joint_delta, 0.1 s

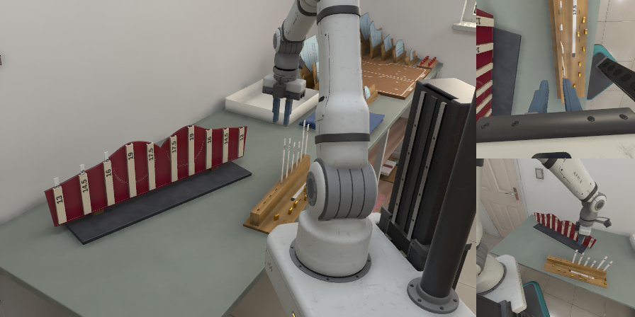R joints 97 21 107 0 51 -145, 1 -490 258, 0 0 -100, -74 67 -1, 22. Torso joints 532. Base. Camera 461 682 768, -25 -85 -46, -97 26 4

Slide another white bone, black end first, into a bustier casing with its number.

R514508534500458486500 B500500500
